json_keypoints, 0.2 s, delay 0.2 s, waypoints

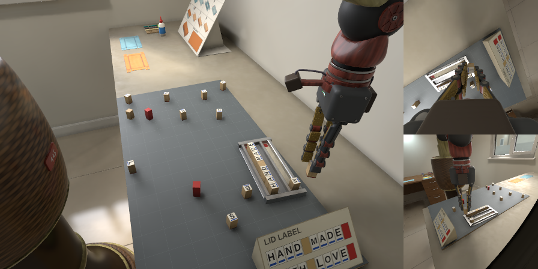R 734 -111 152, -2 -4 -100, -37 -93 4, 17. Camera 443 -407 522, 14 75 -65, 98 -20 -2
{"arm": {"points": [735.6, -106.5, 272.3, 740.4, -93.7, 151.6, 726.7, -128.4, 153.2]}}

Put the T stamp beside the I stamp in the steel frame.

{"arm": {"points": [737.9, -71.0, 262.3, 745.8, -65.6, 141.5, 718.3, -84.7, 143.5]}}
